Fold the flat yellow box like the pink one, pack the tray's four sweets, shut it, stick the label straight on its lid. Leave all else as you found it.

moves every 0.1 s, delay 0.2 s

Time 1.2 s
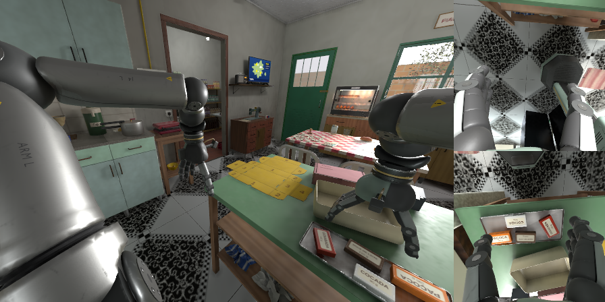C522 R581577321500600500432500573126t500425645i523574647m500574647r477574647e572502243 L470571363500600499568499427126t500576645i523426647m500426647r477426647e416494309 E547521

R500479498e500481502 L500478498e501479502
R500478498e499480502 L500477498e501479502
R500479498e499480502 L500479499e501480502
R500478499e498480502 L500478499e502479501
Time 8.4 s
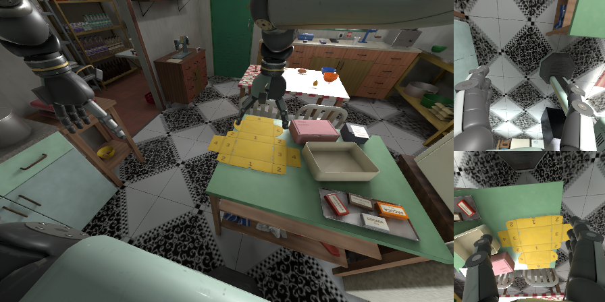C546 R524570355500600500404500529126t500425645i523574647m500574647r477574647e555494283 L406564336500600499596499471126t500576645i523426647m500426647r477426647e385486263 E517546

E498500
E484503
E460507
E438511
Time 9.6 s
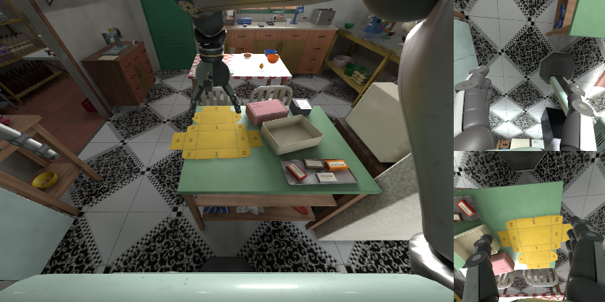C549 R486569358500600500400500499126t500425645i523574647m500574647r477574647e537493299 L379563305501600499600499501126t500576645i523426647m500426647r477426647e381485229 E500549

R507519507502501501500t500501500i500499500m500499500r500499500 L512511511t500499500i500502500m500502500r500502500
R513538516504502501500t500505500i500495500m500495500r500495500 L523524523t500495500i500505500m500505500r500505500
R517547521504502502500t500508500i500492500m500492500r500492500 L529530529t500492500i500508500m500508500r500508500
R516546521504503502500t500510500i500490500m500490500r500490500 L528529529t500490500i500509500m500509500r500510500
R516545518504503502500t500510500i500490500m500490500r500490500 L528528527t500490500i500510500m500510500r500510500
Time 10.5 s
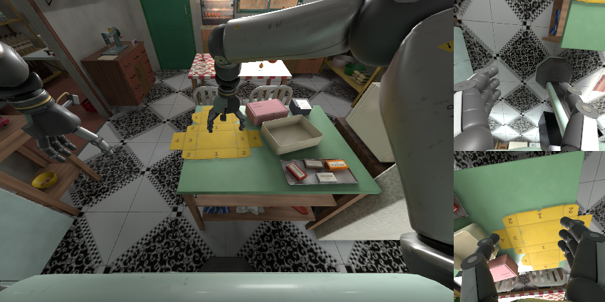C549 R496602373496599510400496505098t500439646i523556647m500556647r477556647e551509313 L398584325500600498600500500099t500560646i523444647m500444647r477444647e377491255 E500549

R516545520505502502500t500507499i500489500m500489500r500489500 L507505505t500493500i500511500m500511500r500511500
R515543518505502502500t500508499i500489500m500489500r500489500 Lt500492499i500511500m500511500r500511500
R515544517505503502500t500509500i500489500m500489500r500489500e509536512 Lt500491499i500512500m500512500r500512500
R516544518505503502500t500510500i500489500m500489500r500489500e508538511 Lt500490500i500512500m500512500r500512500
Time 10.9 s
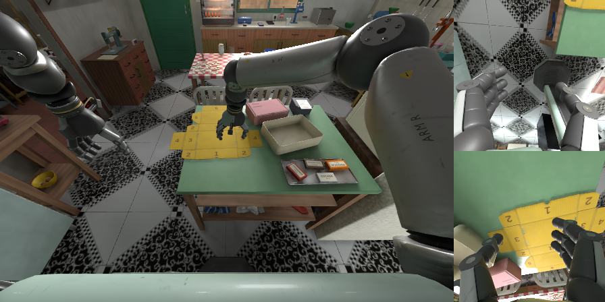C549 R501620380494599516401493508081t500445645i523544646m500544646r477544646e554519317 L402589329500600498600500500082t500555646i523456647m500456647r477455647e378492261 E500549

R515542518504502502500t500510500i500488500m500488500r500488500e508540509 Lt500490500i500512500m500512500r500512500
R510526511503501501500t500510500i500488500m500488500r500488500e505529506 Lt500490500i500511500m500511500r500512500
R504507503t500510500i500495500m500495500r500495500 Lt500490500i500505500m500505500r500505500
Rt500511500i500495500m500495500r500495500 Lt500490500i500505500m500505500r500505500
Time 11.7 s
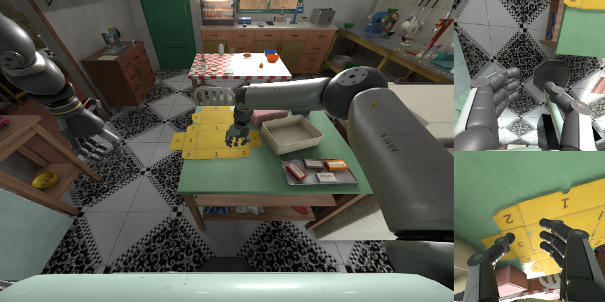C549 R507639389493597523401490512039t500468645i523525647m500525647r477525647e560537322 L402589329501600499600499500039t500532645i523475647m500475647r477475647e378492261 E500549

Rt500503500 Lt500498500i500499500m500499500
Rt500505499i500498500m500498500r500498500 L502498498t500497500r500499500
Rt500512497i500494499m500494499r500494499
Rt500502500i500501500m500501500r500501500
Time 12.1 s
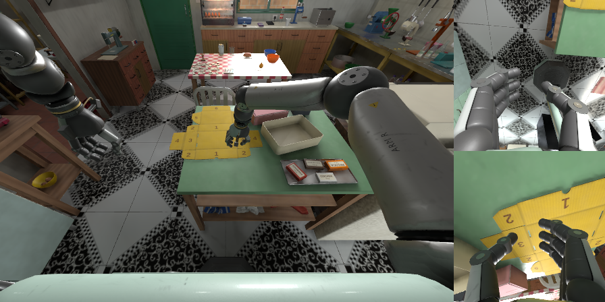C549 R507639389493597523401490512034t500472645i523524647m500524647r477524647e560537322 L402589329501600499600499500035t500528645i523476647m500476647r477476646e378492260 E500549

hold
hold
L499498499501498500500
L495498499501495499500
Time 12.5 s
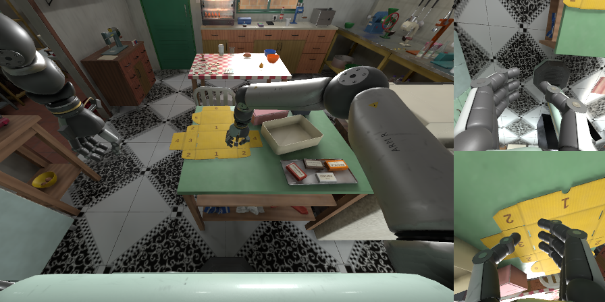C549 R507639389493597523401490512030t500475644i523523646m500523646r477523646e560537322 L402589329501600499600499500034t500527645i523475647m500475647r477476646e378492260 E500549

L491498499502491498500
L487499500502488498500
L484499499503484497500e491507490
L481500499503481495500e489508487
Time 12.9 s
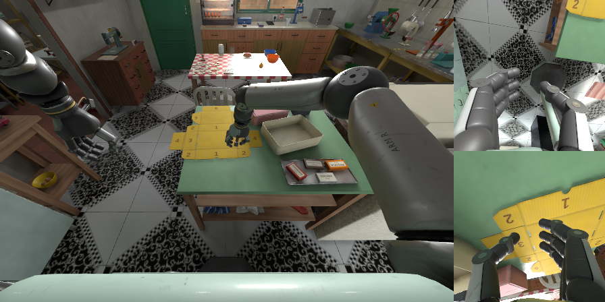C549 R507639389493597523401490512032t500474645i523524646m500524646r477524646e560537322 L398588329503600502599497513034t500527645i523475647m500475647r477476646e374495258 E500549

L478501498503478494500e486512485
L476503498503475493500e484516484
L476506497503472492500e483520483
L475509497502470491500e482523482
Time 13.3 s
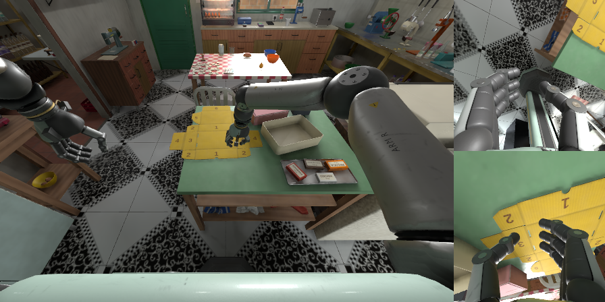C549 R507639389493597523401490512032t500474645i523524646m500524646r477524646e560537322 L389589329511599508589487544034t500527645i523475647m500475647r477476646e368500250 E500549

L476514497501468489500e481527483
L479518497500468487500e481531484
L483523497499467485500e481536486
L488528499497466484500
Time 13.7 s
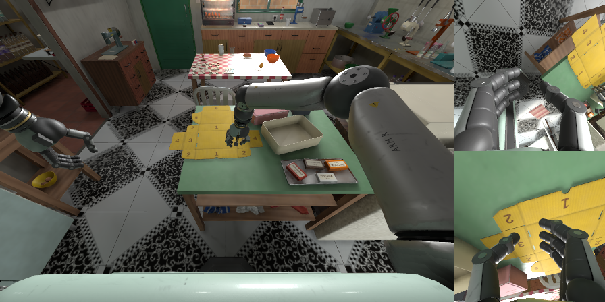C549 R508638389493597523401490512032t500474645i523524646m500524646r477524646e560537322 L379596329521596517556474579034t500527645i523475647m500475647r477476646e360512241 E500549

L494532501495466483500
L501537503493467482500e487546499
L510539506491468481500e489550504
L518541510489470480500e491551509
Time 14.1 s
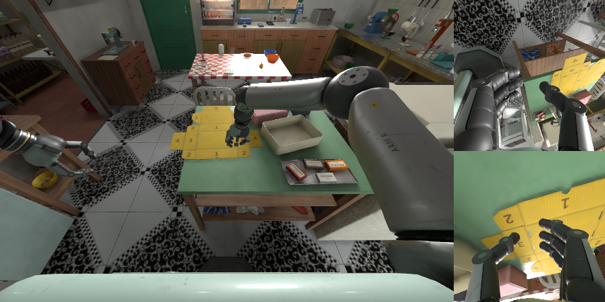C549 R508639389493597523401490512032t500474645i523524646m500524646r477524646e560537322 L376610330535590525502473596034t500527645i523475647m500475647r477476646e353530237 E500549

L528542514487471480500e495553518
L537542517485473481500
L544538520484476483500e503547530
L552536521482478484500e508544535
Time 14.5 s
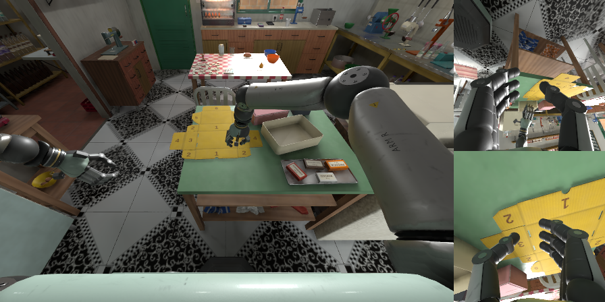C549 R508639389493597523401490512032t500474645i523524646m500524646r477524646e560537322 L387628336550583526456498590034t500527645i523475647m500475647r477476646e351551243 E500549

L557529523482481486500e512537540
L561527523480483488500e516529546
L561522522480485492500e520522549
L560517521481486496500e523516550
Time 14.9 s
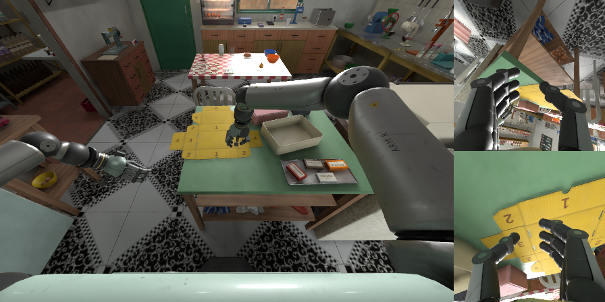C549 R508639389493597523401490512032t500474645i523524646m500524646r477524646e560537322 L412643346560577519436534569034t500527645i523475647m500475647r477476646e356567260 E500549

L559514519482487498500e526510550
L557511518483487501500e528502550
L550507517485488504500e530494549
L545504517486488506500e533489548
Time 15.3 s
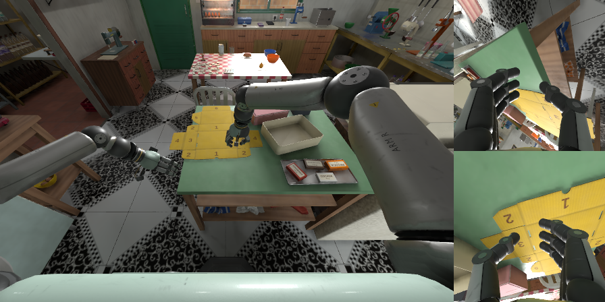C549 R508639389493597523401490512032t500474645i523524646m500524646r477524646e560537322 L437650355560579509426551543034t500527645i523475647m500475647r477476646e366572281 E500549

L539501517488488509500e535484545
L530499516491488511500e533481537
L525496517494488511500e533477534
L518495518496488512500e534473531
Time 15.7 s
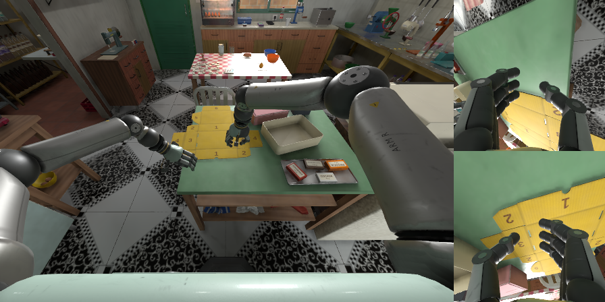C549 R507639389493597523401490512032t500474645i523524646m500524646r477524646e560537322 L453651363548587504414547519034t500527645i523475647m500475647r477476646e380565299 E500549

L512492519498488512500e533473527
L508490520500487512500e532473523
L504489520502488512500e530475519
L501487519503489511500e528475515
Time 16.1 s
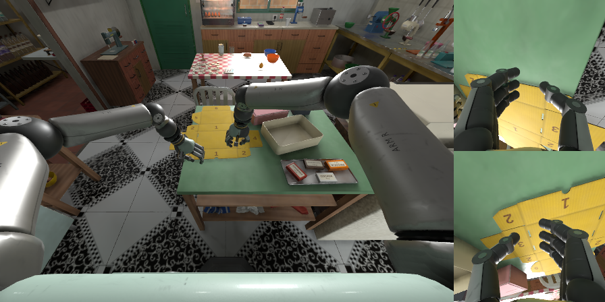C549 R507639389493597523401490512032t500474645i523524646m500524646r477524646e559537322 L458649371531595507405531501034t500527645i523475647m500475647r477476646e393553310 E500549

L498486518503489509500e524478511
L497485517504490508500e523480509
L497486515504492507500e520484507
L497487513504493506500e519486506
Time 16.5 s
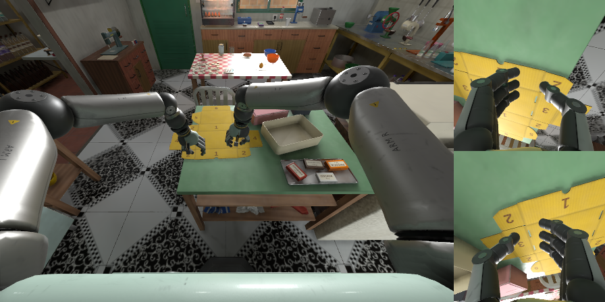C549 R507639389493597523401490512032t500474645i523524646m500524646r477524646e559537321 L457644380515598516403517486034t500527645i523475647m500475647r477476646e403543315 E500549

L497490510504494505500e515489504
L498492507503496504500e511494503
L498494503e508495502
L499496501501499501500e506498502
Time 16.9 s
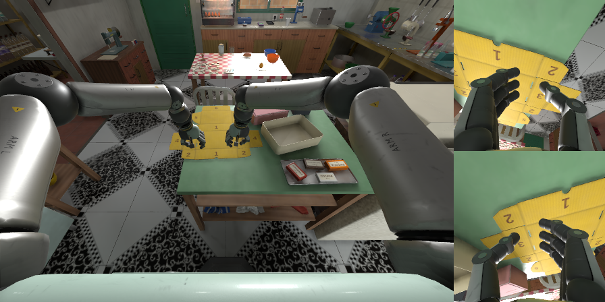C549 R507638389493597523401490512032t500474645i523524646m500524646r477524646e559537322 L455639386506597522403511478034t500527645i523475647m500475647r477476646e408537317 E500549

hold
hold
hold
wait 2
L500499498
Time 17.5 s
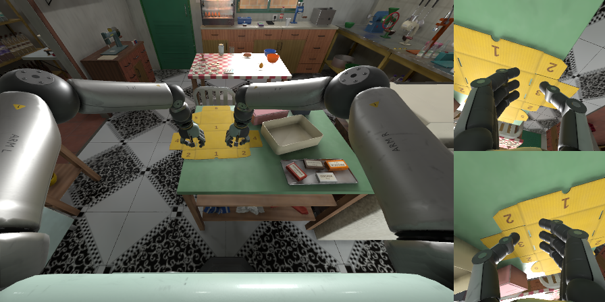C549 R507639389493597523401490512032t500474645i523524646m500524646r477524646e559537322 L455639386505597523403510477034t500527645i523475647m500475647r477476646e409536317 E500549

hold
L500499498
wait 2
R494518506 L506519507
R487536514 L510537515
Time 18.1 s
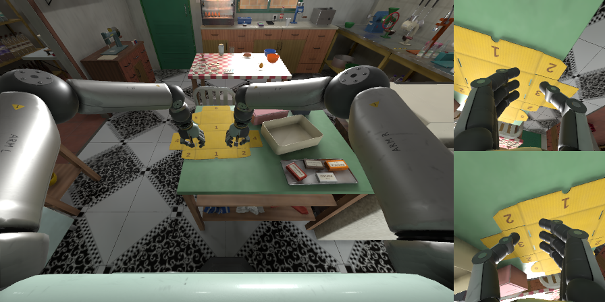C549 R507639389493597523401490512032t500474645i523524646m500524646r477524646e560537322 L455639386505597523403510477034t500527645i523475647m500475647r477476646e408536316 E500549

R487540514 L510541516499501501500
R491531511e476536500 L507533512
R495523504e483529499 L505523505
R498516499 L503516500
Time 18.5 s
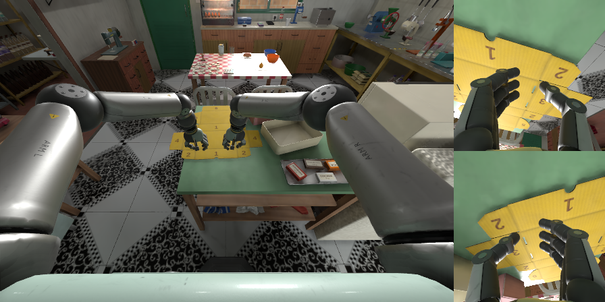C549 R503652394493597522401490512032t500474645i523524646m500524646r477524646e549551322 L458653391505598521403509478034t500527645i523475647m500475647r477476646e419548320 E500549

R500507498 L502507499
L500503499
hold
hold
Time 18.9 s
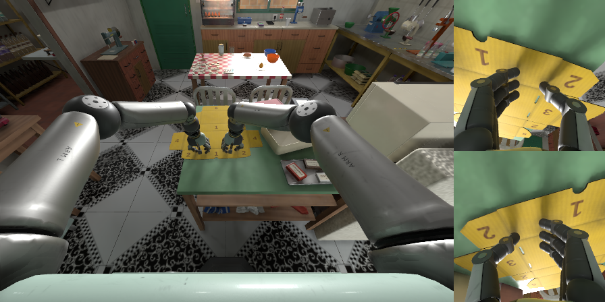C549 R502658396493597523401490512032t500474644i523525646m500524646r477524646e546555323 L459659393504597522403509478033t500526645i523475647m500475647r477476646e421551322 E500549

R501502494t500499501 L501502495
R503502488 L503502488
R505502476499501501500 L505502476e489496498
R507502465t500498501 L507502467500501499500e484493496
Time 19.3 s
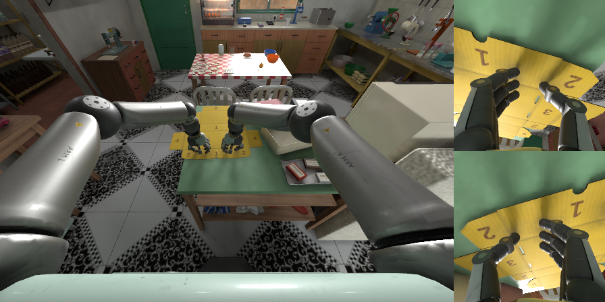C549 R502658395493597523401490512032t500475644i523525646m500524646r477524646e547555323 L459659393504597522403509478033t500526645i523475647m500475647r477476646e421551321 E500549

R508502459500501500500t500497501 L508502462500502499500
R508502457500502500500t500496501 L507502460499502500500
R508502458 L507502460t500502501
R508502459t500495501e523495497 L508502461499501500500i500501500e493502498
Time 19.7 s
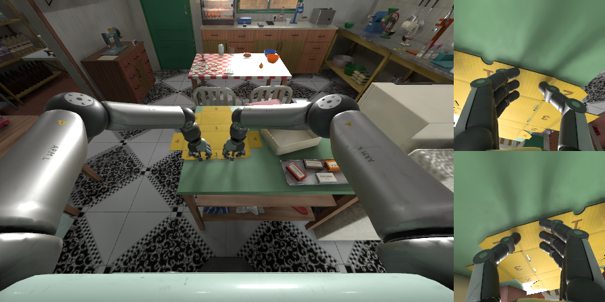C549 R504658381493597523401490513031t500476644i523525646m500524646r477524646e562550323 L462659379505597523402510480032t500525644i523475647m500475647r477476646e412548319 E500549

R508502460499502500500e519495497 L508502462e492498497
R509502459e518498497 L507502461500501499500t500503501e492498497
R508502461e516500497 L507502462
R507502464499501501500t500496502e515501497 L506502465499501499500
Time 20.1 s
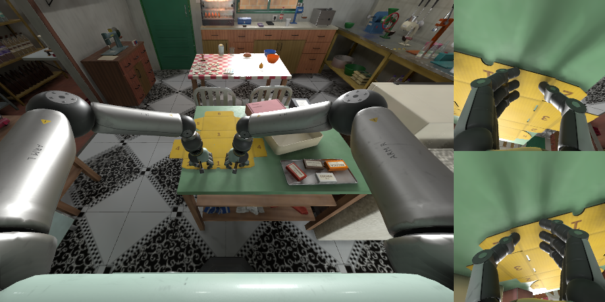C549 R507658364493597524402490515032t500475644i523525646m500524646r477524646e571547322 L465659364505597522402509482032t500525645i523476647m500475647r477476646e407546318 E500549

R506502469t500496502e513501497 L505502471
R505502475499501500500e508501498 L504502477499501500500t500504501i500499500
R504502485499501500500e504501499 L503502485
Rt500495501
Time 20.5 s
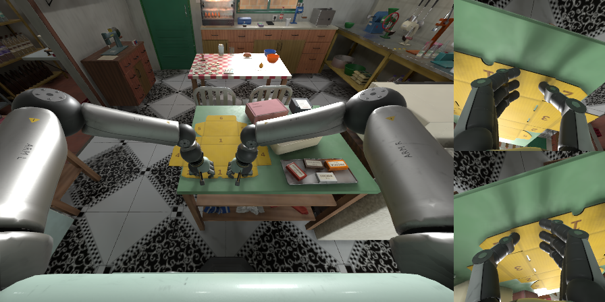C549 R510657351493597524402489516032t500474645i523525646m500524646r477524646e576546321 L467658351506597522402509483032t500525645i523476647m500475647r477476646e406545317 E500549

hold
hold
R502503497494500499500 L500503497494500501500
R502503496488499498500 L500503497488500502500t500504502
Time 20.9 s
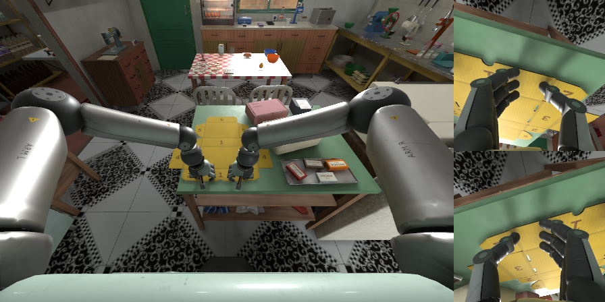C549 R510657349493597523402489517032t500474645i523525646m500524646r477524646e576546320 L468658349505597522402509484033t500526645i523475647m500475647r477476646e406545317 E500549

R502503497485498497500 L501503497485500502500
R501502497485499497500 L501502496485500502500
R502501492489500498500 L501502491490500502500
R504501486 L502502486495499501500t500504501
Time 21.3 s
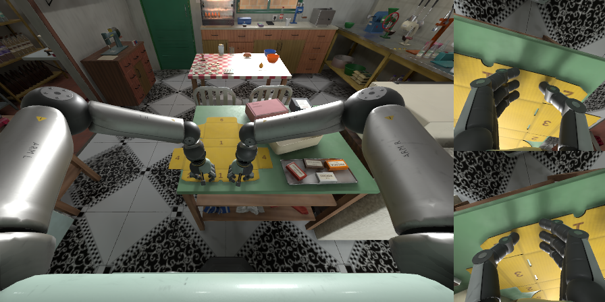C549 R510658348497600507401496516033t500474645i523525646m500524646r477524646e571547322 L468659349503600505402503483033t500526645i523475647m500475647r477476646e411545319 E500549

R505501482498500500500t500497500 L503502482
R505501481 L504502481499500500500
R505501482t500498500 L504502481
R505501484t500499500e507497499 L504502483
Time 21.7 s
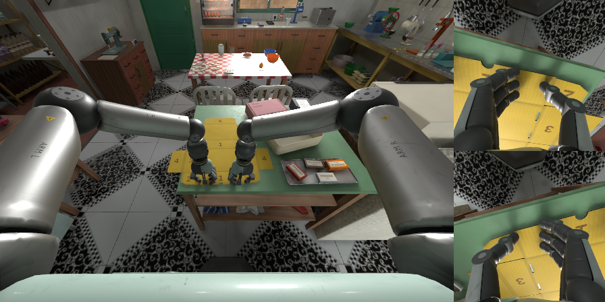C549 R512658344498600499401498516034t500472645i523525646m500524646r477524646e572547321 L469659344501600499402500482034t500527646i523475647m500475647r477476646e412546319 E500549

R503500489e503498499 L502502488
Rt500500501 Lt500501500
R501500498t500501500
Rt500502500 Lt500500499
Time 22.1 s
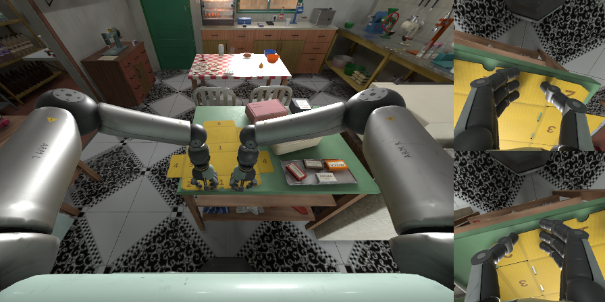C549 R513658338498600499401498516035t500471645i523525646m500524646r477524646e575546321 L471658339500600499402500482036t500528646i523475647m500475647r477476646e412546319 E500549

Lt500499500
Lt500499500
R505491501500500501500 L496492499i500501500m500501500e497493499
R514475506501501502500 L490477503500499498500t500496499i500503499m500503499r500501500e488483495
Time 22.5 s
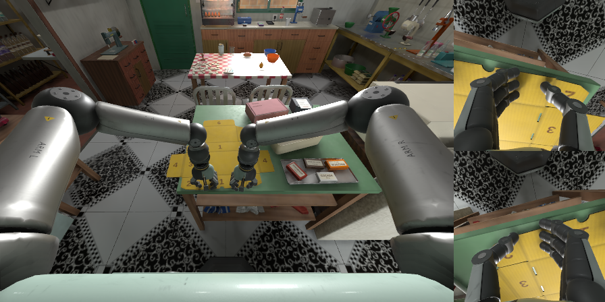C549 R513658338498600499401498516034t500473645i523525646m500524646r477525646e575546321 L471658338500600498402500482035t500528645i523475647m500475647r477476646e412546319 E500549

R524474513505503505500t500501500 L481473506503496497500t500499500i500501500m500501500r500499500
R534490517509505508500 L471486505506493495500t500499500m500499500
R540503521512507511500 L464497506509491493500i500499500r500499500
R540509521512508512500 L461504506509490492500i500499500m500499500
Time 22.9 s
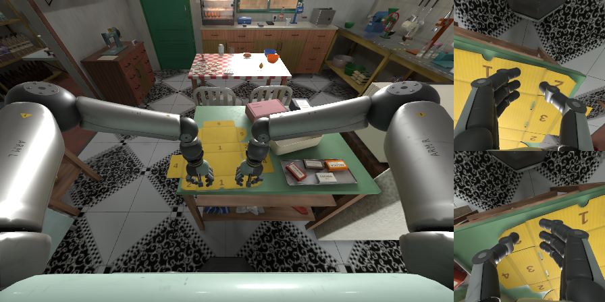C549 R523652343491599507403490520033t500473645i523525646m500525646r477525646e590542315 L463652340505600503403505477032t500526645i523476646m500476646r477476646e401542315 E500549

R532508516510507510500 L459507506509489492500
R515504507 L459507505510489492500e452511463
R503500501 L467505504508492494500e467507471
Re497499502 L482503501504496497500
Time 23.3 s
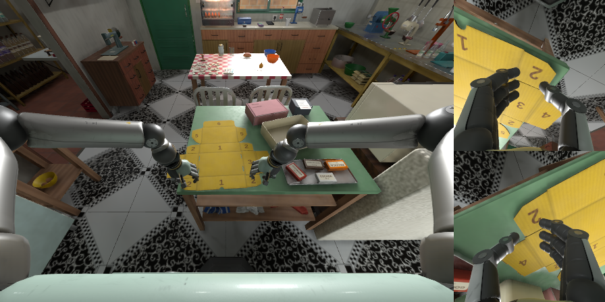C549 R535655351479595521407474526033t500474645i523525646m500525646r477525646e607547305 L446655344515597518409521464033t500526645i523476646m500476647r477475646e378546300 E500549

hold
hold
hold
hold
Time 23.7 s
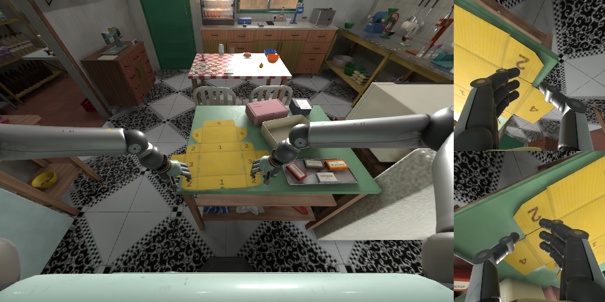C549 R536654351479596521407474526033t500474645i523525646m500525646r477525646e608546305 L442655344517596522411524461033t500526645i523476646m500476647r477475646e375546297 E500549

hold
R498500498
hold
hold
